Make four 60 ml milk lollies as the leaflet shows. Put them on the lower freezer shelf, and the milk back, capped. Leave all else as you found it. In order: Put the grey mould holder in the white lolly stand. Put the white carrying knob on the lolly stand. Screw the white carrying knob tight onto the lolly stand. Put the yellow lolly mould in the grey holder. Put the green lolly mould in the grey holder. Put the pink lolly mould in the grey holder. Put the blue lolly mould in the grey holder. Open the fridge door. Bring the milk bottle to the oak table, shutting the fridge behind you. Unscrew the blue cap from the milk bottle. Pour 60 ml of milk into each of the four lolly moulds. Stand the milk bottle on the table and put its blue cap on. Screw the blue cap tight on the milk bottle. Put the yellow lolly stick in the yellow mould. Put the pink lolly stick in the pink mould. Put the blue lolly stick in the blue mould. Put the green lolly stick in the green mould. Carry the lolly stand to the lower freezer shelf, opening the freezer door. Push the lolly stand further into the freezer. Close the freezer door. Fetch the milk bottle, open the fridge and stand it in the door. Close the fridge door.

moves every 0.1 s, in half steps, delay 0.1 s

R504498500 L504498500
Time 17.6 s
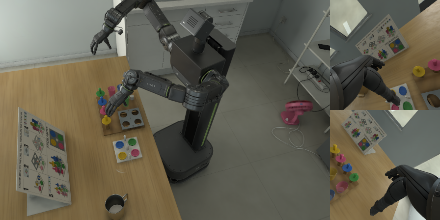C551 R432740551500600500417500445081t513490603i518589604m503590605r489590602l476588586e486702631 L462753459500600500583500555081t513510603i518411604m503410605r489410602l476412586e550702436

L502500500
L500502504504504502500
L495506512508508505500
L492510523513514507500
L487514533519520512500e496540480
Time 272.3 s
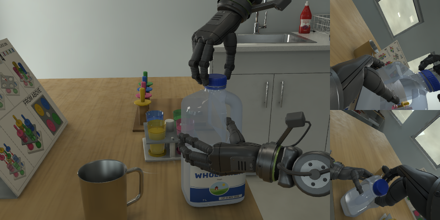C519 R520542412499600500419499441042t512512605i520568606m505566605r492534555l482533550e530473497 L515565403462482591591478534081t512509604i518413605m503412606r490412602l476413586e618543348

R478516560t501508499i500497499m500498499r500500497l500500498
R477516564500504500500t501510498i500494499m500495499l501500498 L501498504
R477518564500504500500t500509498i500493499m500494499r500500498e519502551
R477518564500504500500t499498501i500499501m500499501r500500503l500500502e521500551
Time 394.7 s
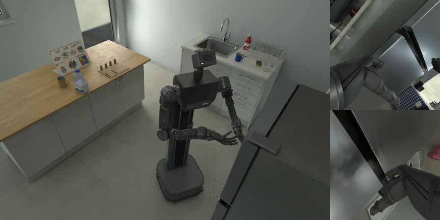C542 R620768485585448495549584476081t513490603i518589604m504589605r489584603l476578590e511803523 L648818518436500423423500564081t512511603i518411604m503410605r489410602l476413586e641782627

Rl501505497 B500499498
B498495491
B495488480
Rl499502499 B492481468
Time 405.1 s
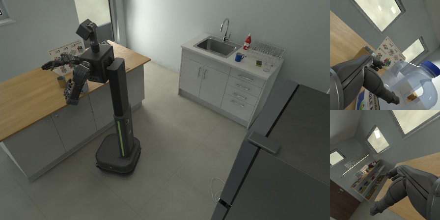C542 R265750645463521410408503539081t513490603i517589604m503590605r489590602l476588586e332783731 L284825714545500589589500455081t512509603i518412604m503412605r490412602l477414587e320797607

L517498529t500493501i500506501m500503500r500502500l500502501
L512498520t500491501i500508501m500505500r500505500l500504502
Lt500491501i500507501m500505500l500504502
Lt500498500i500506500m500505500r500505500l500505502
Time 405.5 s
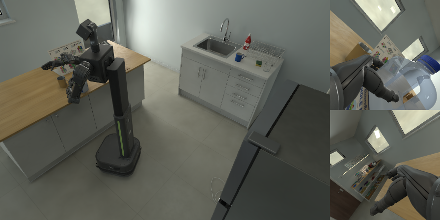C542 R265750645463521410408503539081t513490603i517589604m503590605r489590602l476588586e332783731 L286824719546500589589500454073t513502604i518419605m503416605r490415602l477418589e321797610

L503498500i500505500m500505500r500505500l500505502
Li500499500m500505500r500505500l500505502
R503498500 Lm500505500r500505500l499500500
Lm500505500r500505500
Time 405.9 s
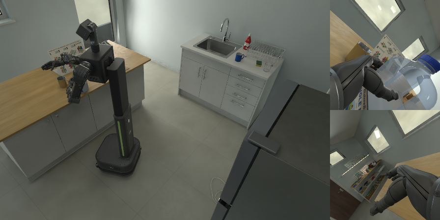C542 R265750645463521410408503539081t513490603i517589604m503590605r489590602l476588586e332783731 L286824719546500589589500454068t514502604i518421605m504421605r490421602l477423591e321797610

Lt499496501i500501500m500501500r499500500l500501500
Lt500481501i499509501m500504500r500502500
Lt501466497i499517500m500508499r500504500l500502501
Lt501458492i499521499m500512499r501506500l500503501
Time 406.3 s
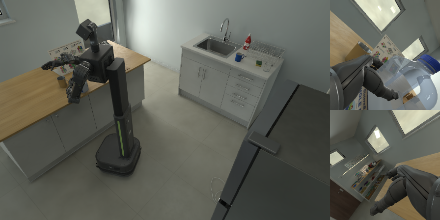C542 R265750645463521410408503538081t513490603i517589604m503590605r489590602l476588586e332783731 L286824719545500589589500455064t514499605i518422606m503423605r489422602l477424591e321797610

hold
Lt501460492i500522499m500513499r500507500
hold
Ll500504501
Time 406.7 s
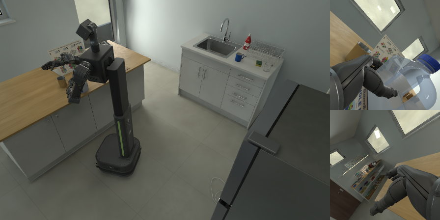C542 R266750645463521410408503538081t513490603i517589604m503590605r489590602l476588586e332783731 L286824719546500589589500454061t514497605i518423606m503423605r489422602l477423591e321797610

R503498500502500501500
R501494498508500506500 L503494500
R500488497517500511500m500499500 L503488500l500505501
R497480497531500522500e471466510 L503474500
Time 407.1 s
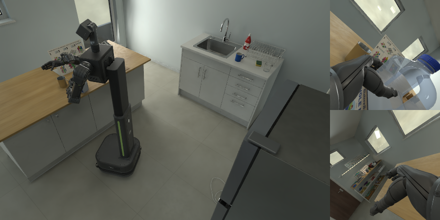C542 R265750645463522410408501539081t513490603i517589604m503590605r489590602l476588586e331783731 L286824719545500589589500455061t514497605i518423606m503423605r489422602l477424591e321797610

R497472495545500531500t500501501i500499501r500499500l500499500e462454515 L503458500
R495468493554502538500e457444514 L501440496
R493466492558502539500m500499500r500499500l500499500 L502430488t508459492i500519499l501508502
R492464491560502541500 L502428466501496498500t511458492
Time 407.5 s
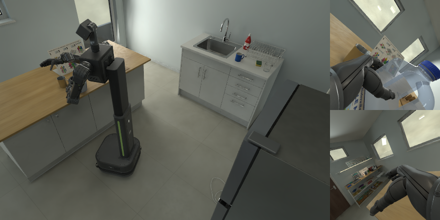C542 R264746645457536417410477536081t512490603i517588605m503589605r489589602l476587586e326776733 L286819719545501589589500455061t507498604i517425606m503424605r489422602l477422590e319797607

R495464491561500542500t500501501i500499501m500499500r500499500 L499436440501494498500
R495464491561500542500m500499500 L499452409501490498500t511458492l500507502
R495466491561500542500t500501501m500499500r500499500l500500501e467432512 L498464388501488498500
R493466489560502541500t500505501i500497501m500498500e468430508 L498472375501486498500
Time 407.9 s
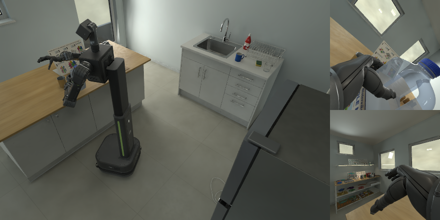C542 R262741645445551434420444522081t513492604i517586605m503588605r489588603l476586586e319766735 L286809710542501591591500458061t510498604i517424606m503424605r489422602l477423591e317796594

R495466491559502542500t500501501i500501500r500499500l500499501e472432509 L498474372501486498500
R495468491557500541500t500504501i500501500m500499500 L498476372503486500500
R495470493554500538500t500499500 L498478372503486500500
R498476496545500531500 L498478372503484500500
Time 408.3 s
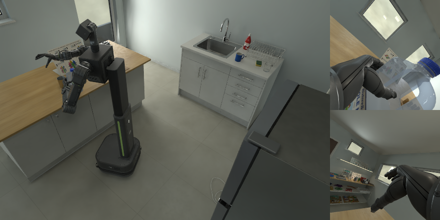C542 R259735643429555456441420494077t513495605i517585606m503586605r490587603l476586587e313751736 L284804685532501595595500468062t511498604i517424606m503424605r489423602l476424591e327793569

R500484497532502521500 L498478372503484497500t510458491l499506502
R501490498518500512500t500499500 L498478372503484497500
L498478372501486498500e570462426
L498478375503486500500i500520499r500506500l501504501e571460431
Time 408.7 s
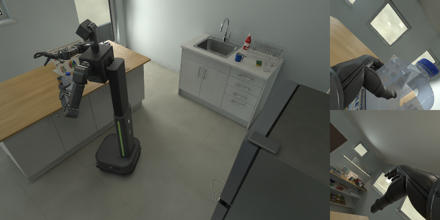C542 R258732643422553466451415480080t513493604i517585606m503586605r490587603l476586587e311747736 L283802665524501597597500476062t512498604i517424606m503424605r489423602l475424592e336789556

L498480375501486498500
L498480375501484498500
L497478374501484498500
L497478374503484500500
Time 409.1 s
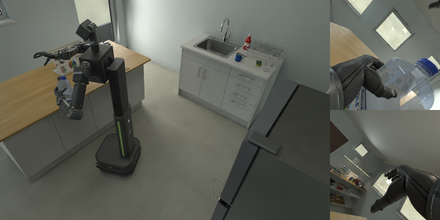C542 R258732643422553466451415479080t513493604i517585605m503586605r490587603l476586587e312747737 L282798640514501599599500486061t513498605i517424606m502424605r488423602l476424592e351778542

L498478375503484500500
L498478375501484498500
L498478375501484498500e553450473
L497478377501484498500e548454479
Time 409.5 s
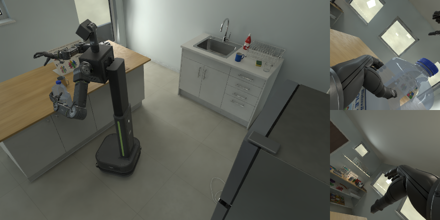C542 R258732643422553466451415479080t513493604i517585606m503586605r490587603l476586587e312747737 L281795617504501600600500496061t513498605i517424606m502424605r488423602l476424591e361767535

L498480385504486498500
L499482406504488498500
L500486433503492500500
L502492463501494498500
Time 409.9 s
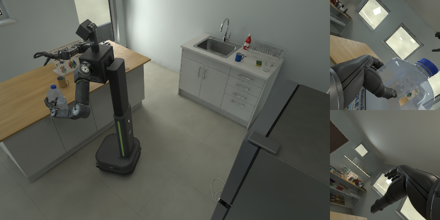C542 R258732643422553466451415479080t513493604i517585605m503586605r490587603l476586587e312747737 L280792600497501600600500503061t513498605i517424606m502424605r488423602l476424591e367762532

hold
L503496497
hold
hold
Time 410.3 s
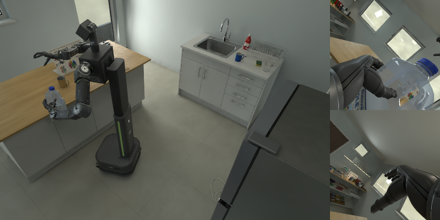C542 R258732643422553466451415479080t513493604i517585605m503586605r490587603l476586587e312747737 L279792595495501600600500505061t513498605i517424606m502424605r488423602l476424591e368760532

hold
Lt509458491r500506500l502504501
R506498505
hold
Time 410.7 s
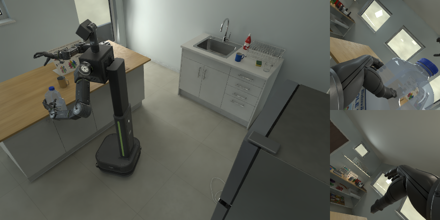C542 R258732643422553466451415479080t513493604i517585605m503586605r490587603l476586587e312747737 L279792595495501600600500505061t513498605i517424606m502424605r488423602l476424591e368761532

R506496505
hold
hold
hold
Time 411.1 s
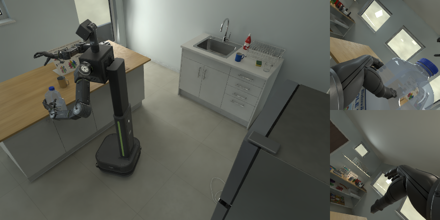C542 R258732643422553466451415479080t513493604i517585605m503586605r490587603l476586587e312747737 L279792595495501600600500505061t513498605i517424606m502424605r488423602l476424591e368761532

hold
B497501506
B492503517
B487505528
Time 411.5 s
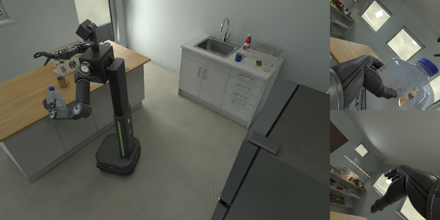C542 R258732643422553466451415479080t513493604i517585605m503586605r490587603l476586587e312747736 L280792594494501600600500506061t513498605i517424606m502424605r488423602l476424591e369761532

B482507539
B477509549
R508498499 B473510558
B470511565
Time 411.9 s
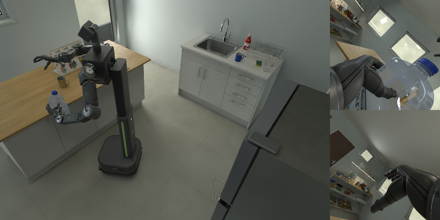C542 R269732620428553456455415472080t513493604i517585605m503586605r490587603l476586587e308747717 L297792575480500598598500520061t513498605i517424606m502424605r488423602l476424591e399760525

B467511571
B465512574
B464512576
B464512576
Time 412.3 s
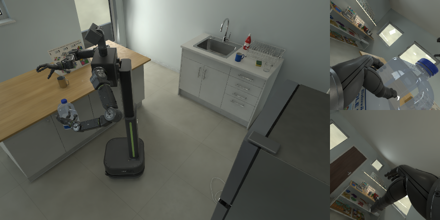C542 R288732592438553443461415464080t513493604i517585605m503586605r490587603l476586587e308747698 L324792553462500592592500538061t513498605i517424606m502424605r488423602l476424591e429761523

L502496504503500497500 B465512575
Lt510458491 B467512571
B470511565
B473510557
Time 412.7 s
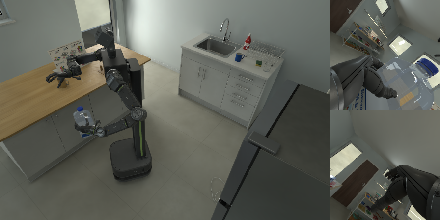C542 R322732560454553429471415455080t513493604i517585606m503586605r490587603l476586587e315747666 L366792532440500580580499560061t513498605i517424606m502424605r488424602l476424591e479760530

B477508549
B482506539
B487505528
B492503517
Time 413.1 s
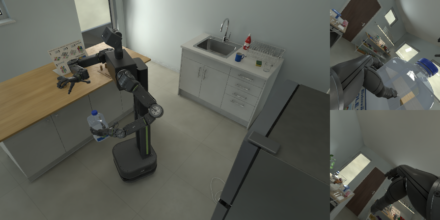C542 R342732549463553424477415452080t513493604i517585605m503586605r490587603l476586587e319747655 L389792526430500572572499570061t513498605i517424606m502424605r488424602l476424591e497760537

B497502508
B499504508
B497508517
B494513530
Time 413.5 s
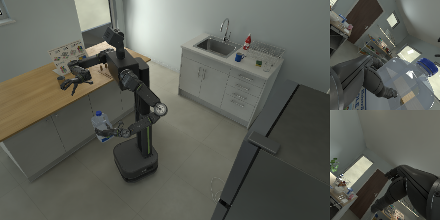C542 R347732545467553422479415451080t513493604i517585605m503586605r490587603l476586587e322747650 L395792524427501569569499573061t513498605i517424606m503424605r488424602l476425591e503760539

L513494500502500501500 B491519542
B488523552
B486527560
B485530566
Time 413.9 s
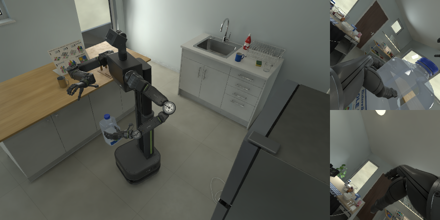C542 R366732531476553419485415449080t513493604i517585605m503586605r490587603l476586587e328747631 L416792516419500559559500581061t513498605i517424606m503424605r488424602l476425592e522760545

B483531571
B482532575
B482533577
B483533576
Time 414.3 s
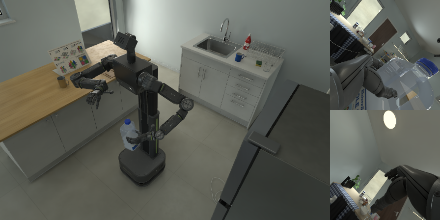C542 R404732510494553416497415447080t513493604i517585605m503586605r490587603l476586587e345747601 L456792507409500541541499591061t513498605i517424606m503424605r488424602l476425592e553761558

B483532573
B484531569
B485528563
B487524556
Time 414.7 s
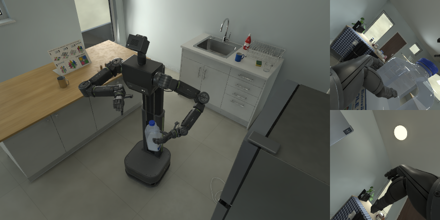C542 R447732499513553416509415448080t513493604i517585605m503586605r490587603l476586587e369747574 L499792507402500519519500598061t513498605i517424606m503424605r488424602l476425591e581760578

B490520547
B493516536
B495511525
B497506513
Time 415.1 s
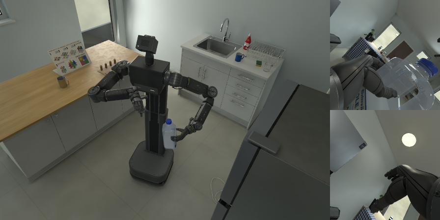C542 R478732497526553419517415450080t513493604i517585605m503586605r490587603l476586587e389747558 L528792513400500504504500600061t513498605i517424606m502424605r488424602l476425592e598760597

B499503506
B502505510
B504510522
B505516534
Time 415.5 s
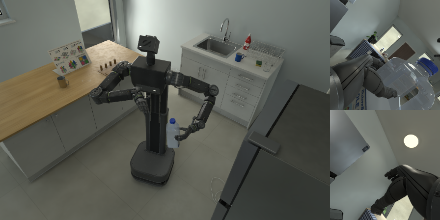C542 R481732496529553420518415450080t513493604i517585605m503586605r490587603l476586587e392747555 L531791514400500501501500600061t513498605i517424606m502424605r488424602l476425592e600761599

B506522544
B507526554
B508529562
Lt508458491l501503501 B509532568
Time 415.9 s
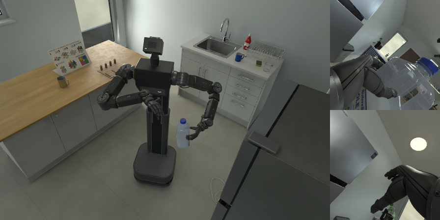C542 R507732492539553425524415453080t513493604i517585605m503586605r490587603l476586587e410747539 L554792516401500488488499599061t514498605i517424606m502424605r488424602l476425592e610761609

B510535573
B510536576
B509536576
B509536575
